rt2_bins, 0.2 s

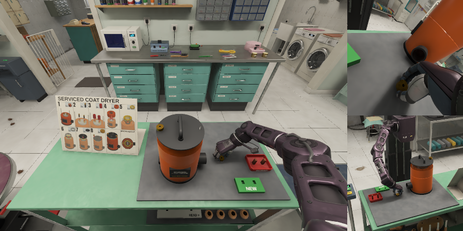R 499 -279 24, 0 0 -100, -10 99 0, 21, tips 12 21 104, 20 55 105, 5 54 105, -8 34 54, -18 32 49. Base. Camera 135 -10 653, 75 -6 -66, -8 -100 0

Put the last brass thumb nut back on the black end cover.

0 128 128 148 128 128 128 238 128 131 127 128 125 127 128 126 127 128 128 127 129 128 127 128 128 128
